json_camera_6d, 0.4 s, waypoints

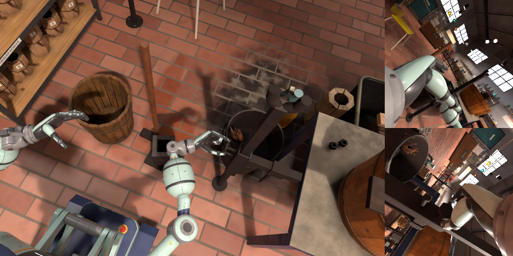R 138 80 1153, 92 37 -11, 38 -83 41, 30, tips 15 16 124, 15 77 126, 6 44 74, -10 40 66. L -398 8 914, 93 34 -16, -37 86 -36, 96, tips 15 12 123, 21 -106 124, 4 -106 125, -13 -107 122. Camera 1719, 7 -39 -92
{"right": {"position": [0.138, 0.080, 1.153], "rotation": [-0.059, 0.422, 0.905, 0.380, -0.828, 0.411], "gripper": 0.030, "thumb": [0.015, 0.016, 0.124], "index": [0.015, 0.077, 0.126], "middle": [0.006, 0.044, 0.074], "ring": [-0.010, 0.040, 0.066]}, "left": {"position": [-0.398, 0.008, 0.914], "rotation": [-0.017, -0.390, -0.921, -0.372, 0.857, -0.357], "gripper": 0.096, "thumb": [0.015, 0.012, 0.123], "index": [0.021, -0.106, 0.124], "middle": [0.004, -0.106, 0.125], "ring": [-0.013, -0.107, 0.122]}}

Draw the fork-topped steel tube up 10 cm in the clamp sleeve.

{"right": {"position": [0.138, 0.080, 1.152], "rotation": [-0.058, 0.422, 0.905, 0.381, -0.828, 0.411], "gripper": 0.024, "thumb": [0.015, 0.022, 0.124], "index": [0.015, 0.078, 0.126], "middle": [0.006, 0.044, 0.074], "ring": [-0.010, 0.040, 0.066]}, "left": {"position": [-0.398, 0.008, 0.914], "rotation": [-0.017, -0.389, -0.921, -0.372, 0.858, -0.356], "gripper": 0.096, "thumb": [0.015, 0.012, 0.123], "index": [0.021, -0.106, 0.124], "middle": [0.004, -0.106, 0.125], "ring": [-0.013, -0.107, 0.122]}}
